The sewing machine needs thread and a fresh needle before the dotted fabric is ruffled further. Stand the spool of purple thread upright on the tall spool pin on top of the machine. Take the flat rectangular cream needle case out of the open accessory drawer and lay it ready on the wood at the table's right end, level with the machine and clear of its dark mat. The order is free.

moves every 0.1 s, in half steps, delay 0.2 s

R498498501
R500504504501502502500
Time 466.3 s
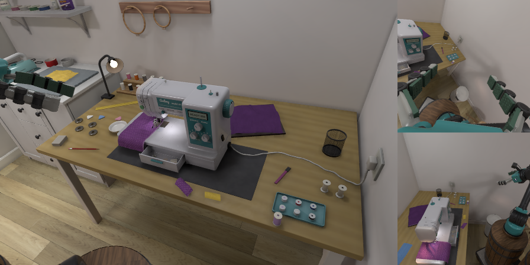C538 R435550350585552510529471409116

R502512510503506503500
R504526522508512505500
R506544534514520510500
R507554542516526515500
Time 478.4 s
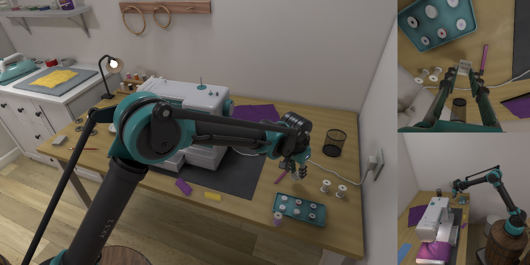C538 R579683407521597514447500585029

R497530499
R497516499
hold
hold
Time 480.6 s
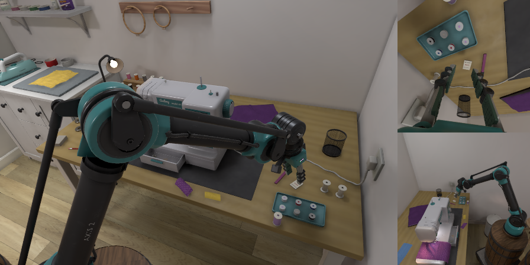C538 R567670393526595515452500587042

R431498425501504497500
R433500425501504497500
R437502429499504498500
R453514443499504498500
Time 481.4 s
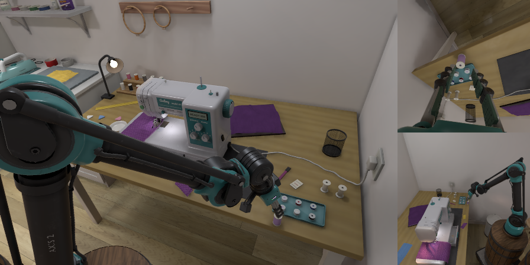C538 R545675367531594516456500590042

hold
R500498500
hold
hold
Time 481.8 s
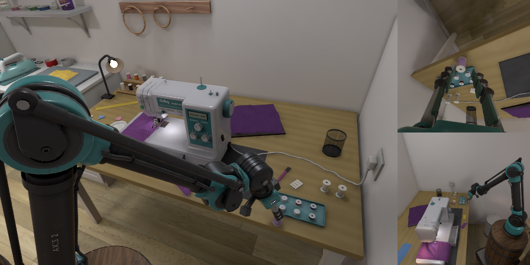C538 R545677367531594515456500590042

hold
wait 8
R506506500
R512518498500502500500
R516528498
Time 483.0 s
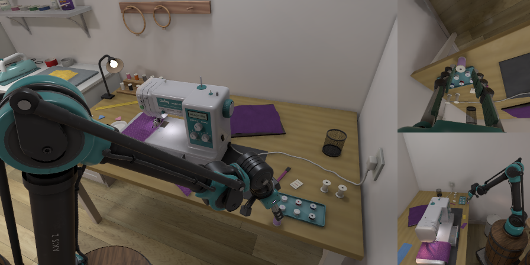C538 R546678367531594515456500590042

R517534500
R513528501
R507516502
R501506502
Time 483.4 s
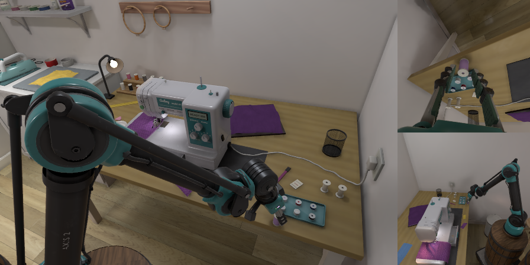C538 R549685367531594515457500590042

hold
hold
R499498498500500500477
hold
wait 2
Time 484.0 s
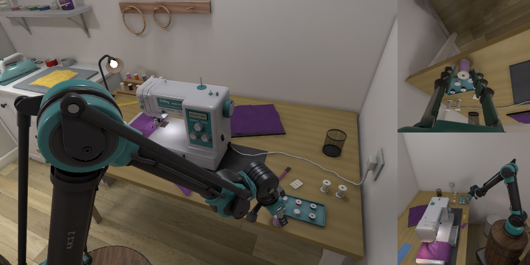C538 R550686368531594515457500590042

hold
hold
hold
hold
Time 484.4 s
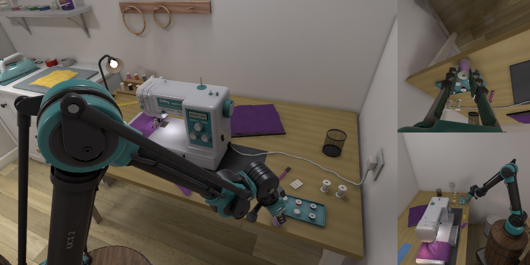C538 R550686368531594515457500590025

R498496501500500500493
hold
hold
R499498498
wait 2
R497496499500500500504
hold
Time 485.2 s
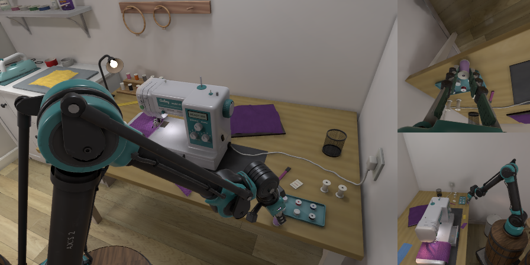C538 R550686368531594515457500590024

hold
R500498500
R500496500
R500488500
R497476499
R497458499
R498438501
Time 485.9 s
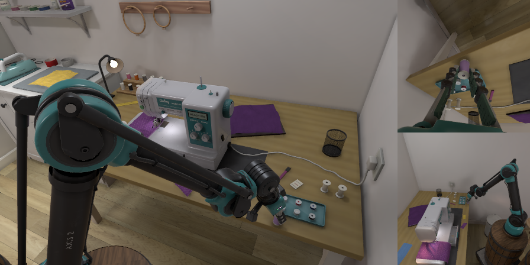C538 R550684368531594515457500590025

R497418503500494500500
R493402509501490497500
R487396522501488497500
R480398537500486500500
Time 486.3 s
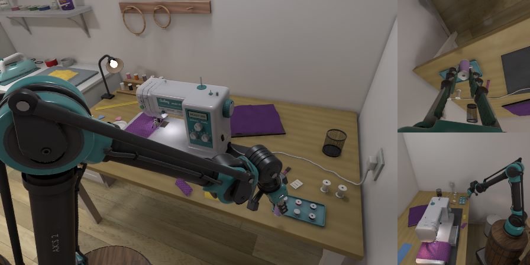C538 R549667369530594516454500589025

R473408553500486500500
R467416566501486497500
R463420572501486497500
R460422575502486499500
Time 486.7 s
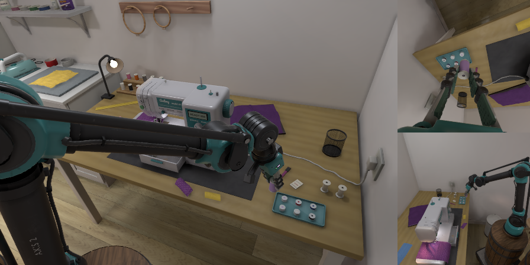C538 R544646380528594518445500583025

R460424575502486499500
R462424574502486499500
R462424574502486499500
R462424574503488501500
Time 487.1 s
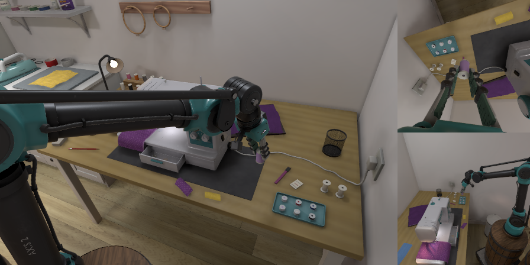C538 R535630396527594521437501577025

R460424575503488501500
R460426575502486499500
R460426577502486499500
R460426577502488499500
